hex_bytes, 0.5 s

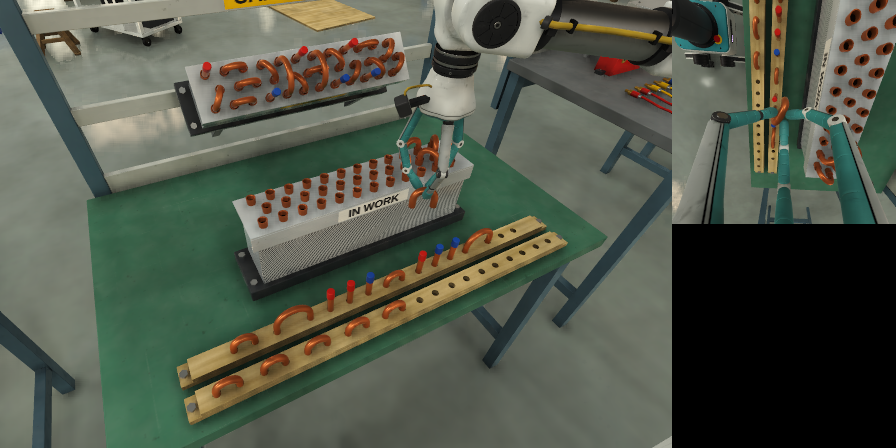R 163 413 514, 0 100 0, -2 0 100, 12, tips 0 -18 200, 8 5 199, -8 5 199. Base. Camera 620, 2 70 71, 100 -2 0

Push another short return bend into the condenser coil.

9C2C056F27FD7FCC7FF23800800800800800800800800800800800800
